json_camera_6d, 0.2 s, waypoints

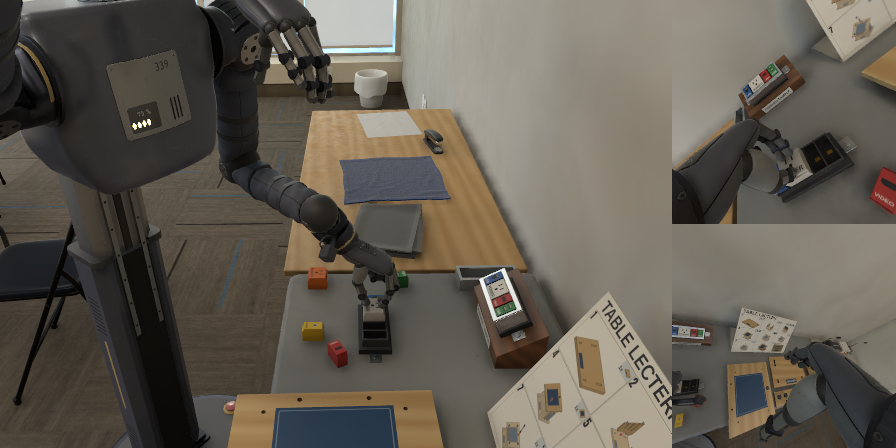R -60 -187 737, 2 87 50, 79 29 -54, 96, tips 15 -12 123, 21 106 124, 4 106 125, -13 107 122, -28 104 102. L 79 155 1136, 3 87 49, -100 2 4, 14, tips 15 -31 125, 23 -61 125, 6 -60 125, -10 -40 66, -21 -39 60. Base. Camera 1517, -2 -87 -50
{"right": {"position": [-0.060, -0.187, 0.737], "rotation": [0.613, -0.409, 0.676, 0.790, 0.291, -0.541], "gripper": 0.096, "thumb": [0.015, -0.012, 0.123], "index": [0.021, 0.106, 0.124], "middle": [0.004, 0.106, 0.125], "ring": [-0.013, 0.107, 0.122], "little": [-0.028, 0.104, 0.102]}, "left": {"position": [0.079, 0.155, 1.136], "rotation": [-0.022, 0.494, -0.869, -0.999, 0.018, 0.035], "gripper": 0.014, "thumb": [0.015, -0.031, 0.125], "index": [0.023, -0.061, 0.125], "middle": [0.006, -0.060, 0.125], "ring": [-0.010, -0.040, 0.066], "little": [-0.021, -0.039, 0.060]}, "base": [0.000, 0.000, 0.000]}

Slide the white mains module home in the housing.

{"right": {"position": [-0.058, -0.187, 0.738], "rotation": [0.613, -0.408, 0.676, 0.790, 0.292, -0.540], "gripper": 0.096, "thumb": [0.015, -0.012, 0.123], "index": [0.021, 0.106, 0.124], "middle": [0.004, 0.106, 0.125], "ring": [-0.013, 0.107, 0.122], "little": [-0.028, 0.104, 0.102]}, "left": {"position": [0.078, 0.164, 1.146], "rotation": [-0.021, 0.499, -0.867, -0.999, 0.013, 0.032], "gripper": 0.015, "thumb": [0.015, -0.032, 0.125], "index": [0.024, -0.061, 0.125], "middle": [0.006, -0.062, 0.126], "ring": [-0.011, -0.040, 0.066], "little": [-0.021, -0.039, 0.060]}, "base": [0.000, 0.000, 0.000]}
